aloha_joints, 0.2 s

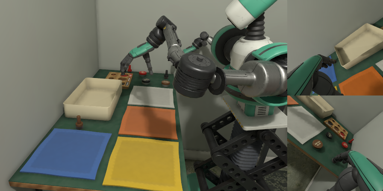R joints -37 27 81 120 82 -89 -32, 201 -564 114, 0 0 -100, 100 0 0, 96, tips 15 -12 123, 21 106 124, 4 106 125, -13 107 122, -28 104 102. L joints 102 22 -77 106 60 -98 78, 497 -25 243, 0 0 -100, -100 0 0, 96, tips 15 12 123, 21 -106 124, 4 -106 125, -13 -107 122, -28 -104 102. Torso joints 221. Base. Camera 462 847 557, 0 -90 -44, -100 -3 4
[1.785, 0.385, -1.339, 1.846, 1.049, -1.702, 1.362, 1.00, 0.015, 0.012, 0.123, 0.021, -0.106, 0.124, 0.004, -0.106, 0.125, -0.013, -0.107, 0.122, -0.028, -0.104, 0.102, -0.642, 0.469, 1.421, 2.100, 1.426, -1.551, -0.562, 1.00, 0.015, -0.012, 0.123, 0.021, 0.106, 0.124, 0.004, 0.106, 0.125, -0.013, 0.107, 0.122, -0.028, 0.104, 0.102, 0.221, 0.000, 0.000, 0.000]

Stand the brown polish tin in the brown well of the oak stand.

[1.787, 0.383, -1.338, 1.848, 1.049, -1.705, 1.366, 1.00, 0.015, 0.012, 0.123, 0.021, -0.106, 0.124, 0.004, -0.106, 0.125, -0.013, -0.107, 0.122, -0.028, -0.104, 0.102, -0.642, 0.467, 1.423, 2.097, 1.427, -1.552, -0.567, 1.00, 0.015, -0.012, 0.123, 0.021, 0.106, 0.124, 0.004, 0.106, 0.125, -0.013, 0.107, 0.122, -0.028, 0.104, 0.102, 0.221, 0.030, 0.014, 0.000]
